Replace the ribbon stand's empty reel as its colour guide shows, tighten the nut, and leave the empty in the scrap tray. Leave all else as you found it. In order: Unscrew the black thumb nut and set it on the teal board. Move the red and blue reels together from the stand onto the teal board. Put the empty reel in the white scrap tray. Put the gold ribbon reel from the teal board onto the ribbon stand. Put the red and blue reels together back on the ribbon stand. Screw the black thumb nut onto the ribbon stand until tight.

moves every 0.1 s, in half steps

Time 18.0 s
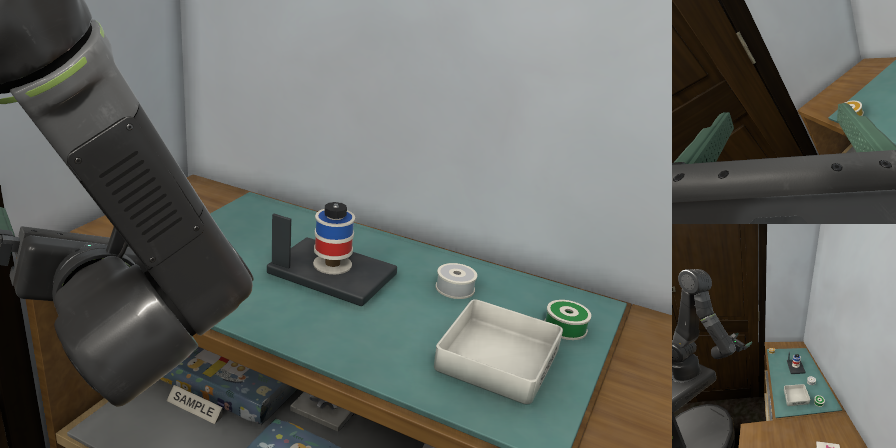C526 R438582406452508587584533543110e455484342

R498500499
B502495500
B506483500
B510470500
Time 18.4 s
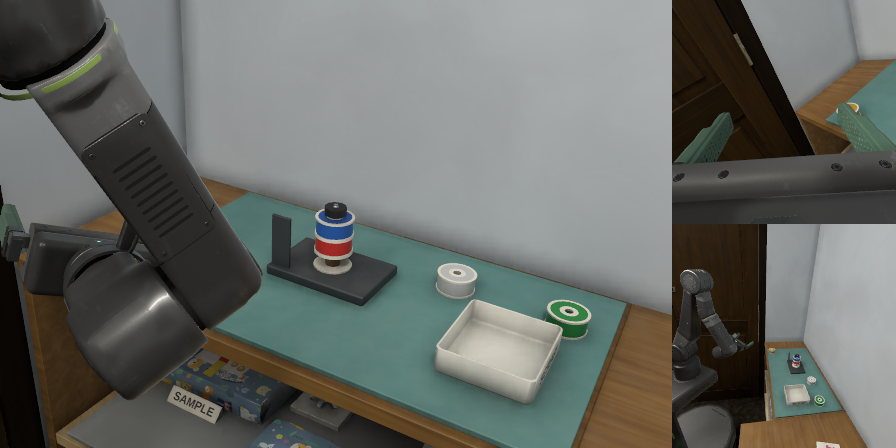C526 R440582408452508587584533543110e457484345

B511464500
B510469500
B505484500
hold
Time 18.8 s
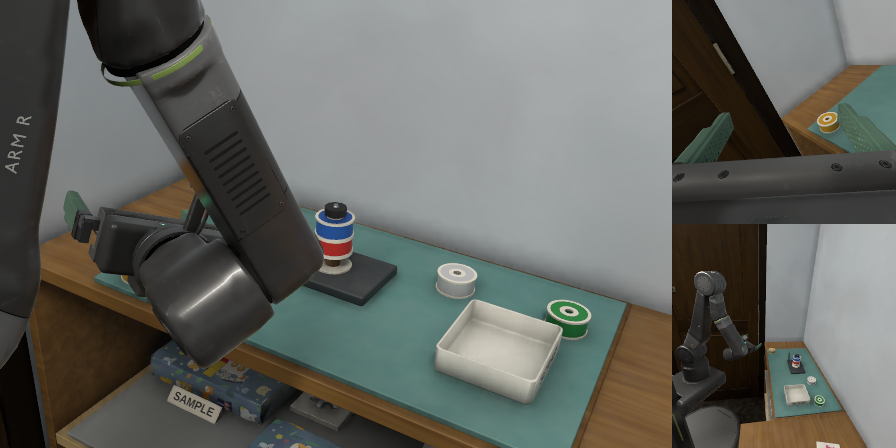C526 R450582418452508587584533543110e467484353

hold
hold
hold
hold
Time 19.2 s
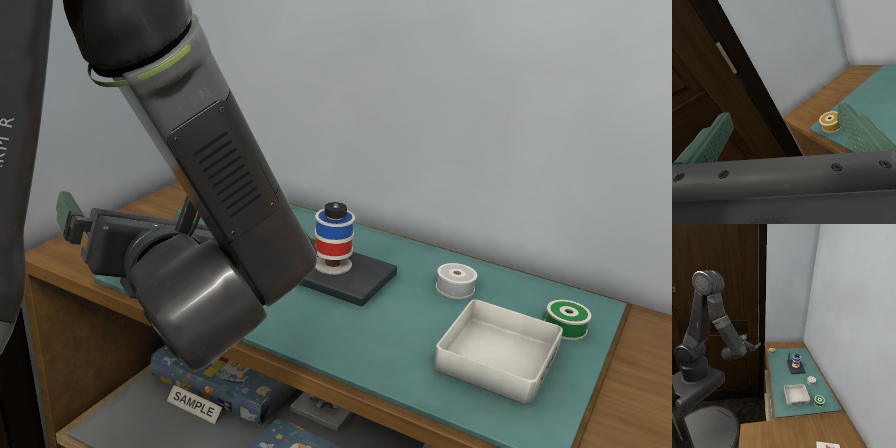C526 R450582417452508587584533543110e466484353

hold
hold
R511502514493502492500
R527502528485504484500
R535502538481504478500
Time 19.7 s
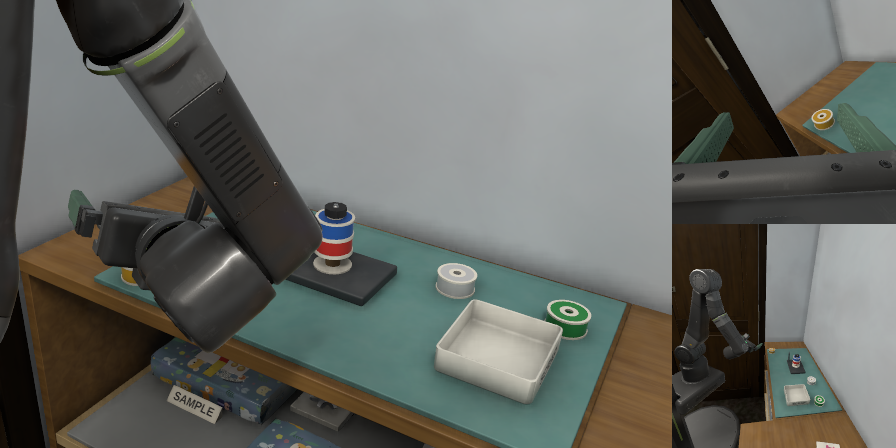C526 R452582419453513587586531541110e462482351

R543504546477504474500
R548504548476506471500
R548502548476508471500
R549502547476508471500
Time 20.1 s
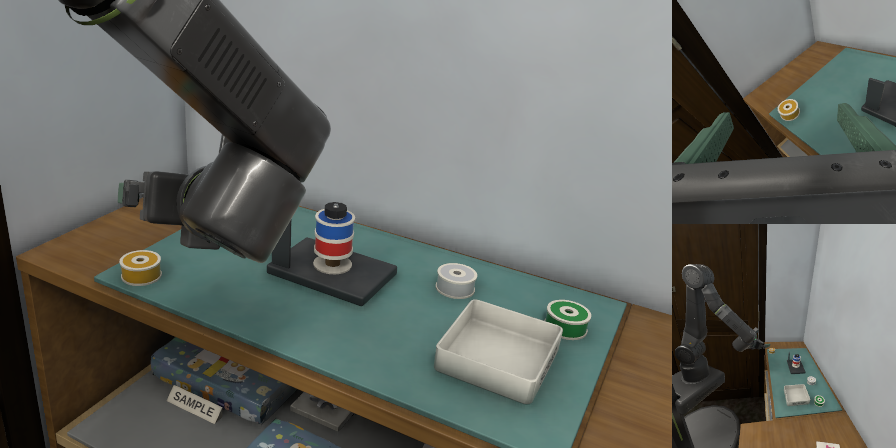C526 R462583429461536585592520534110e452479346

R551502547476506471500
R551502547476506471500
R549502547476508471500
R550502545476508471500
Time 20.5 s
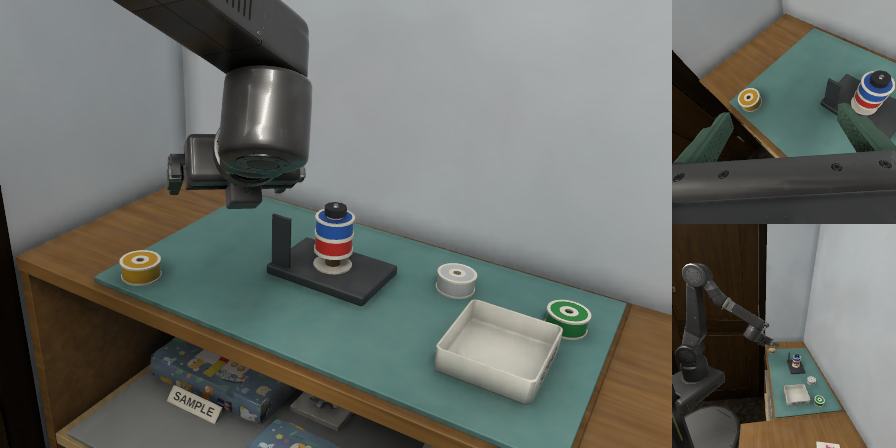C526 R475584441477561576596504526110e448478347

R550502545474506471500
R550500545474506471500
R551500543476506471500
R551500543476506471500
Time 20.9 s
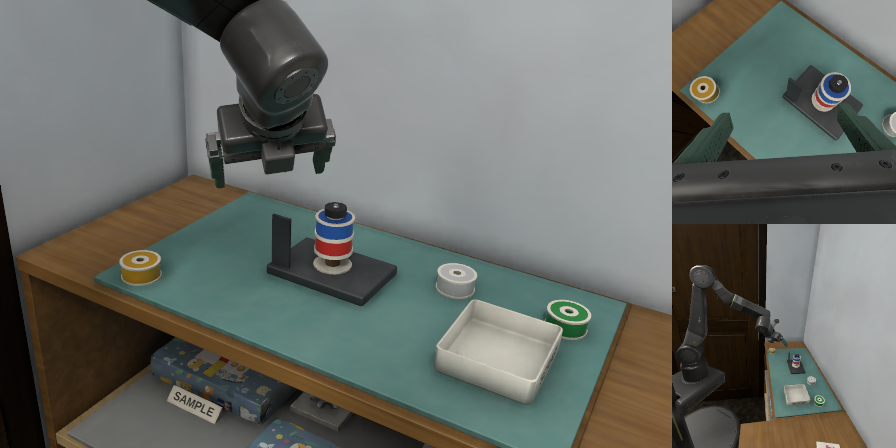C526 R486584451495577564596487523110e446480354

R551502543475508473500
R551502543476508471500
R551500538478506472500
R540500529481504478500
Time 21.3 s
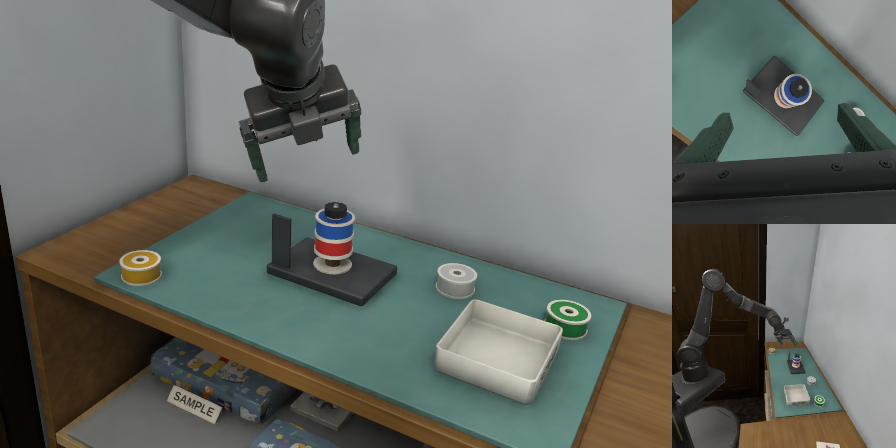C526 R496584460512585551594473522110e447484366

R527500519487504485500
R513500506493502492500
R503500499
hold
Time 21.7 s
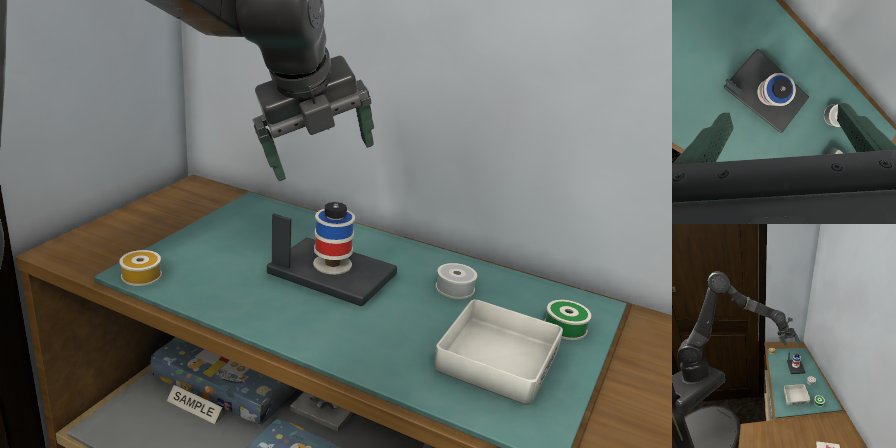C526 R501584464521588543591467523110e448486370

hold
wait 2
R498498495
hold
R497498497
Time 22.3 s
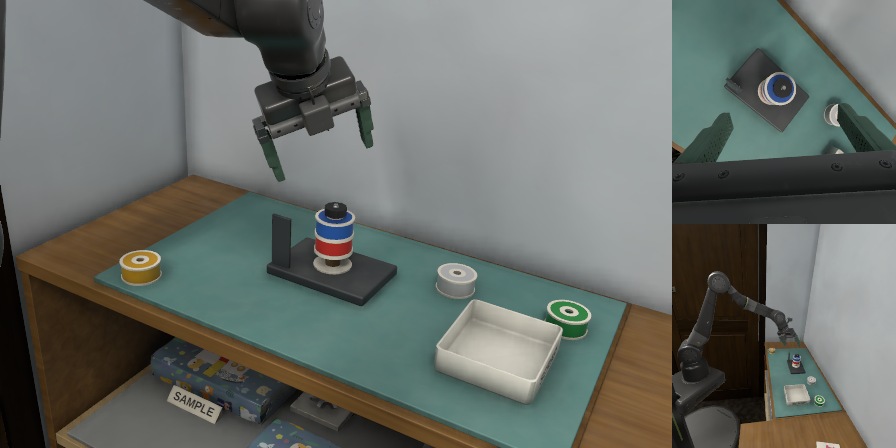C526 R501584464521588543591467523110e448486370

hold
hold
R503508503492504503460
R506518511485506509460
R509528519478508514460
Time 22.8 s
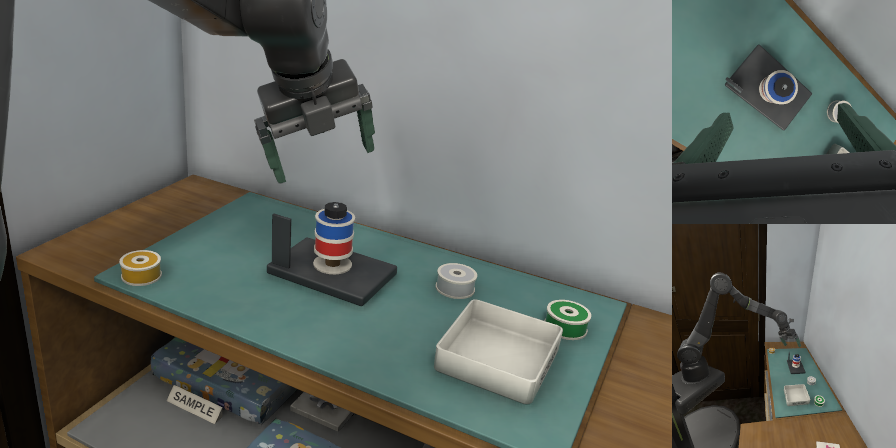C526 R502586465519591538593471522110e449488374

R511532520473508516500
R510534522473510516460
R508534521473510516466
R509532519473508516500
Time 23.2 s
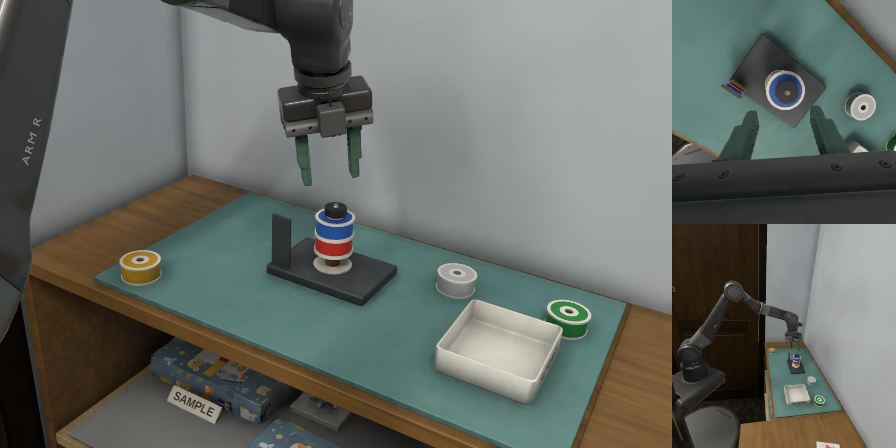C526 R504593470509598517597487520048e455498388

R510528518474508514500
R507522514480508511500
R505514509488506508500
R501504503494502504500
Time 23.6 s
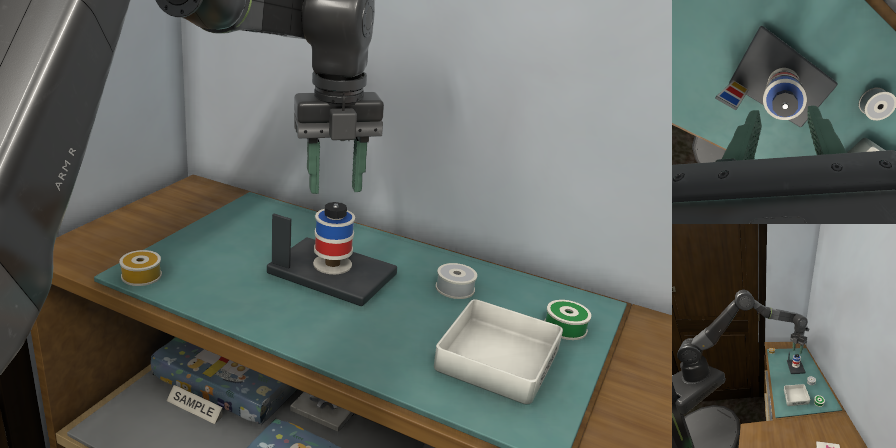C526 R506599474501600501599499516048e460509399

hold
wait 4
R501498498
hold
hold
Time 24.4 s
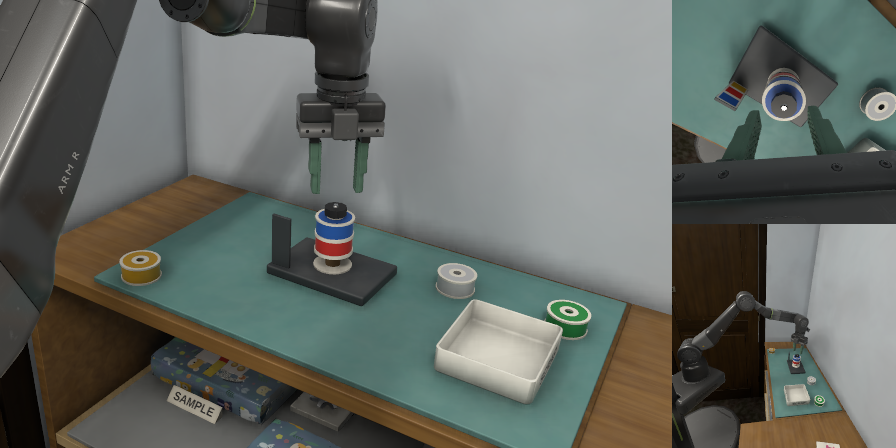C526 R506599474501600500599499516048e460510399

hold
R499518497
R499538497
R501542498
R499530497
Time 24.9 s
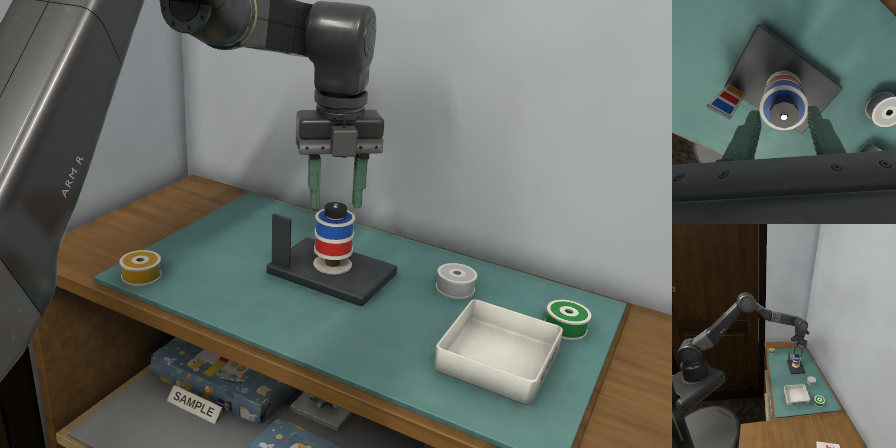C526 R506606474501600500599500516048e461512401

R499514497502500501500
hold
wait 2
R499498497500500500460
R499498497500500500460
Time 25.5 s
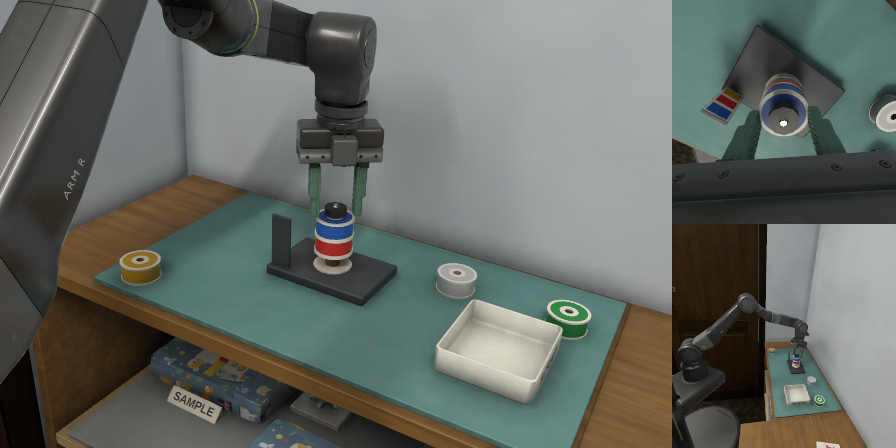C526 R506608474500600500599500516048e461513401

R499498497500500500460
hold
R498498499500500500466
hold
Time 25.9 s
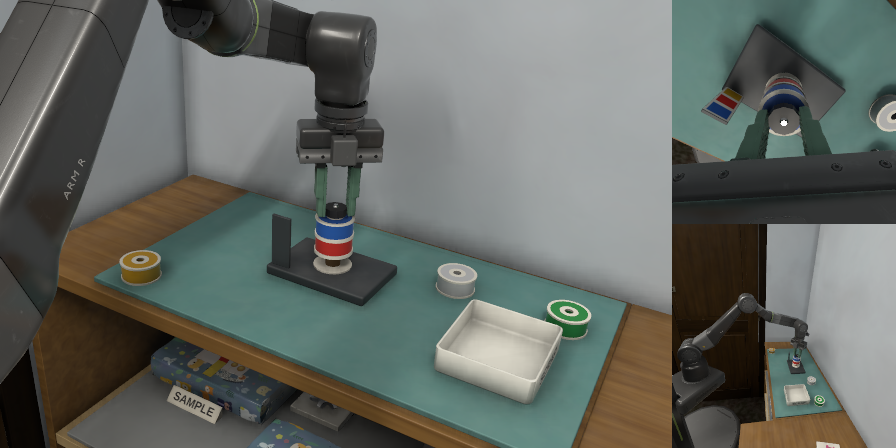C526 R506608474500600500599500516031e461513402

R499498497500476500500
R499496497500430500500
R499496497500400500500
R499496497500392500500
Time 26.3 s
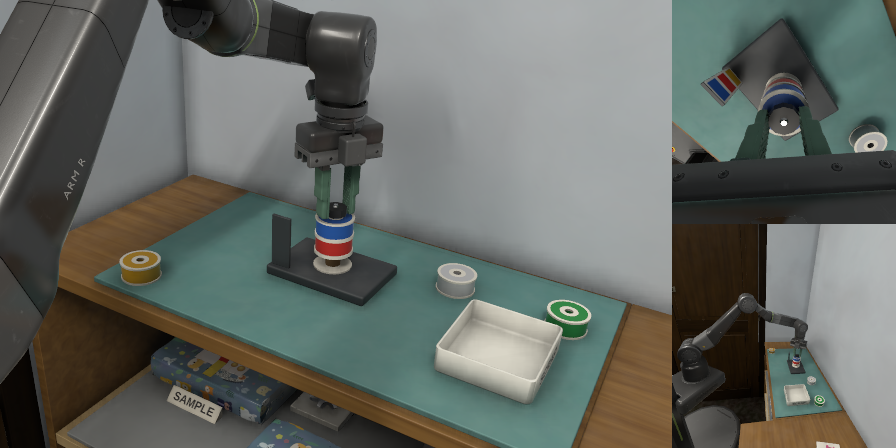C526 R506608474500600500588500548031e461513401

R499496497500390500500
R499496497500390500500
R499496497500390500500
R499496497500390500500
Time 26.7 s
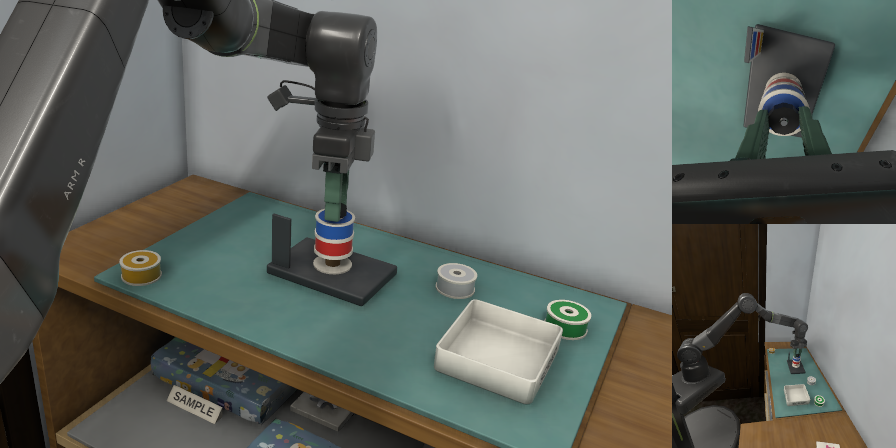C526 R506608474500600500513500599031e461513401

R499496497500390500500
R499496497500390500500
R499496497500392500500
R499496497500392500500
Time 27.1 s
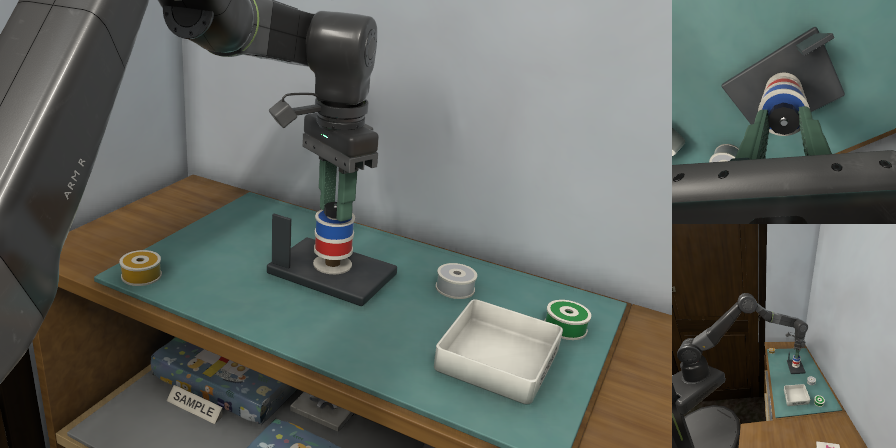C526 R506608474500600500443500582031e461513401

R499496497500390500500
R499496497500390500500
R499496497500390500500
R499496497500390500500
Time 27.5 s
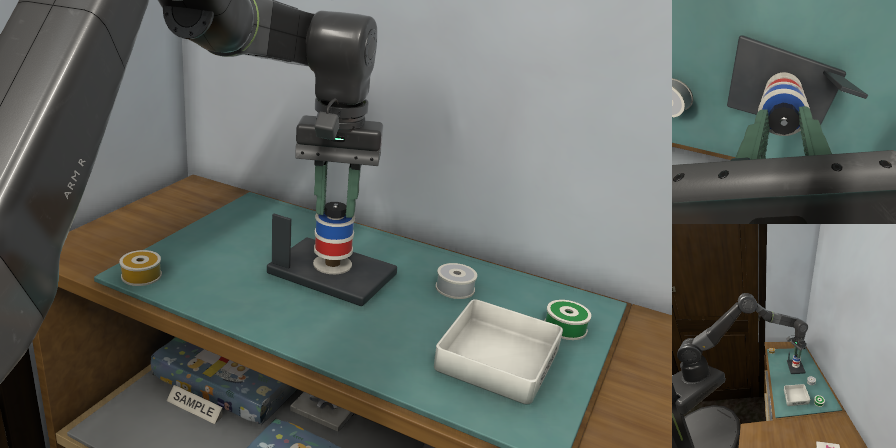C526 R506608474500600500400500503031e461513401

R499496497500390500500
R499496497500390500500
R499496497500390500500
R499496497500390500500
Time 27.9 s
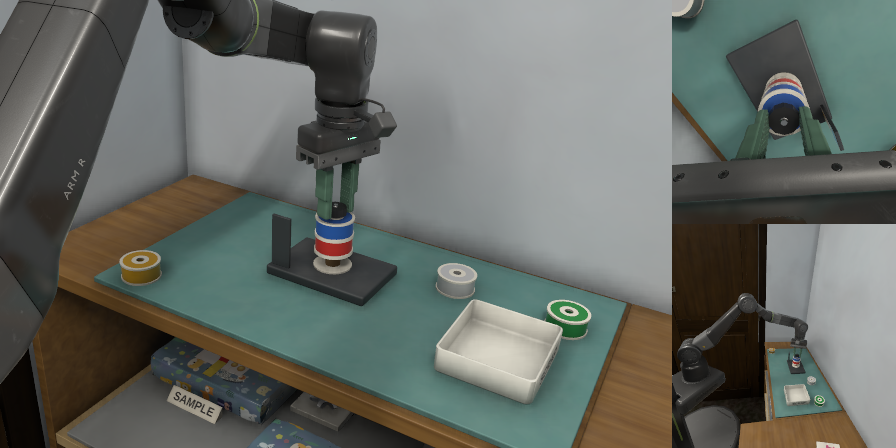C526 R506608474500600500431500427031e461513401

R499496497500390500500
R499496497500390500500
R499496497500390500500
R499496497500390500500
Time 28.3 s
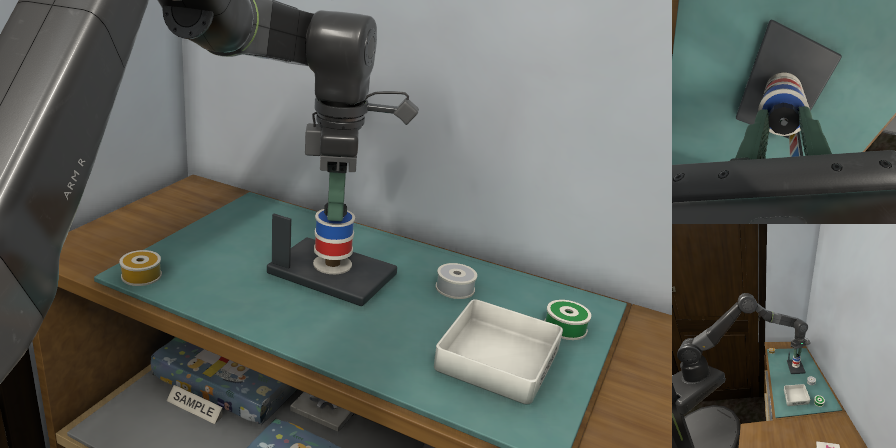C526 R506608474500600500508500400031e461513401

R499496497500390500500
R499496497500390500500
R499496497500416500500
R499496497500460500500
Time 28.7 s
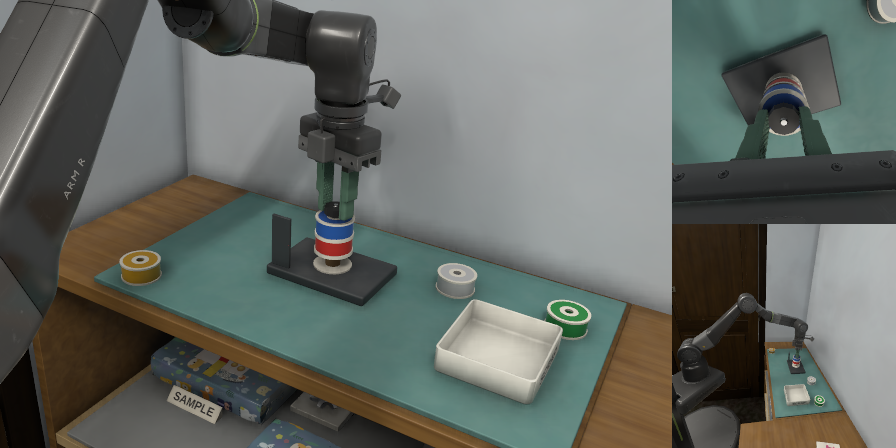C526 R506608474500600500574500433031e461513401

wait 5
R499494497
hold
hold
R499494497500500500510
R499494497500500500508
hold
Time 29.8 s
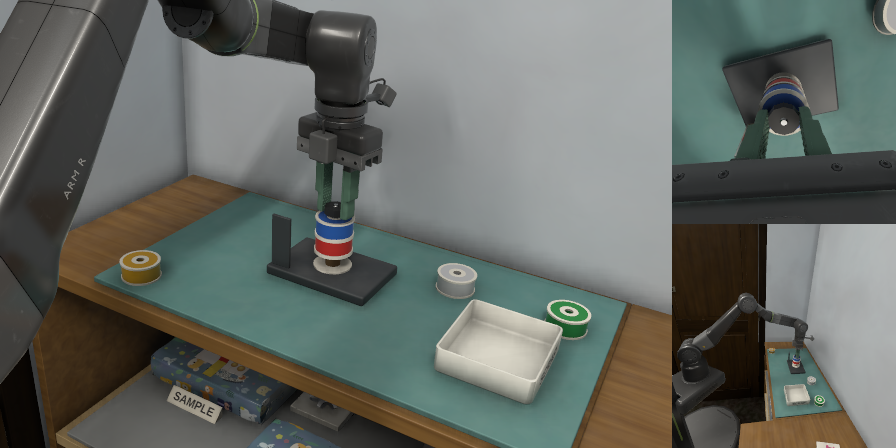C526 R506608474500600500577500437031e461513401

hold
hold
hold
R499500497500526500500
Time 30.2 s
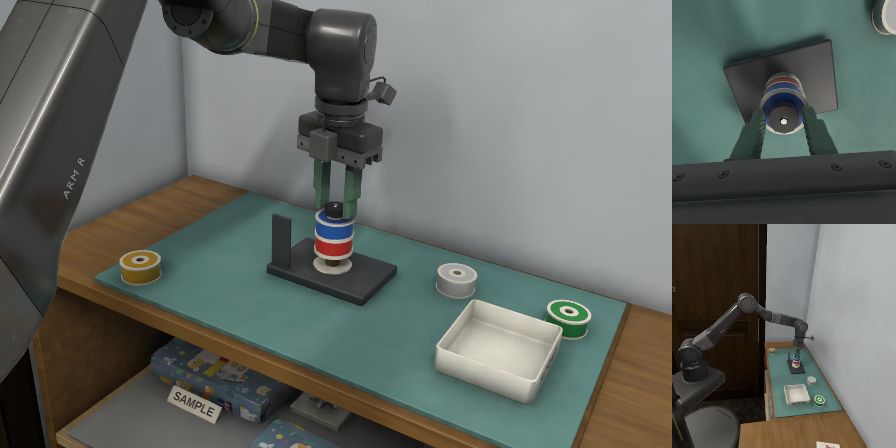C526 R506607474500600500577500437039e461513401

R499500497500570500500
R499498497500598500500
R499498497500608500500
R499498497500610500500
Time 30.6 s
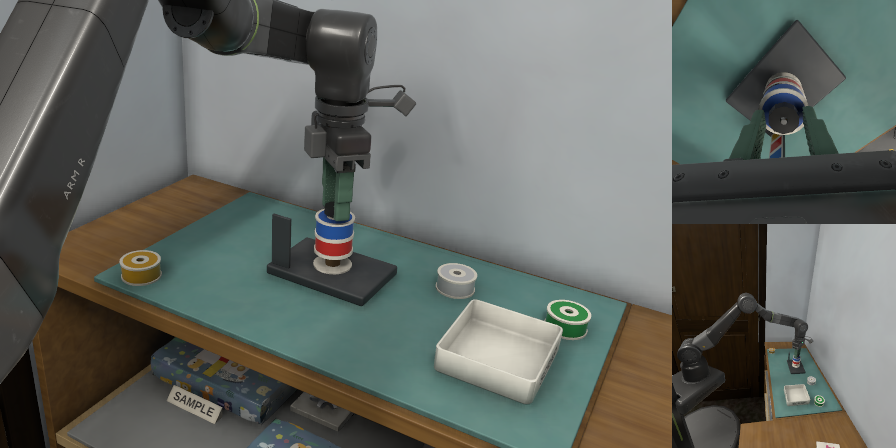C526 R506607474500600500522500403039e461513401

R499498497500610500500
R499498497500610500500
R499498497500610500500
R499498497501610498500
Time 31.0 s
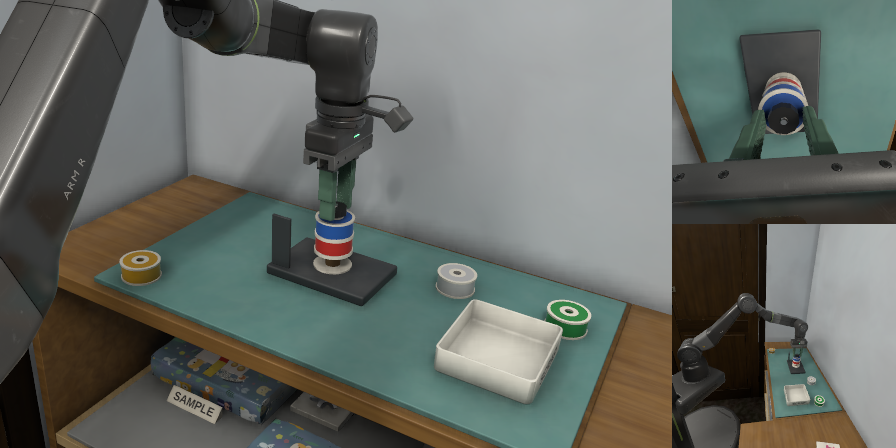C526 R506607474500600500442500418039e461513401

R499498497501610498500
R498496499500608500500
R499498497500608500500
R499498497500610500500
